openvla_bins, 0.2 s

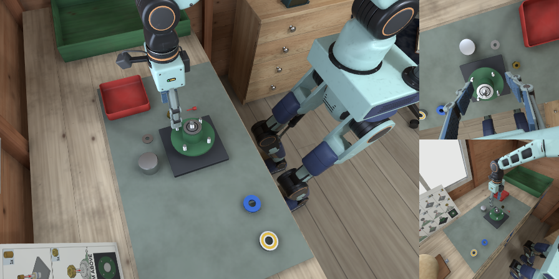R -100 -79 708, -4 53 85, -36 -80 48, 76. Base. Camera 748, 3 -52 -85

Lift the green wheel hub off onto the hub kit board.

152 129 122 128 128 128 140 128 128 128
